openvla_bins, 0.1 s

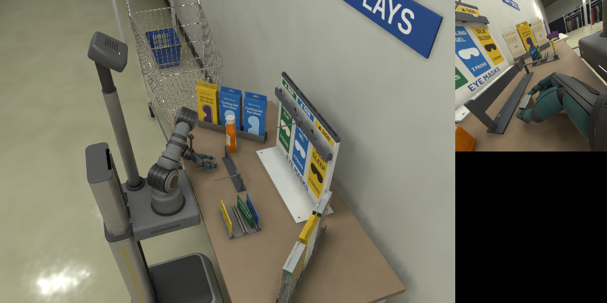R -64 53 1882, 92 12 37, 21 66 -72, 22, tips 13 15 105, 13 64 105, 5 37 63. Base. Camera 1344, -3 -73 -68

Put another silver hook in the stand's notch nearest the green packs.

128 128 128 128 128 128 52 128 130 128 128 126 128 128 128 128 128 128 128
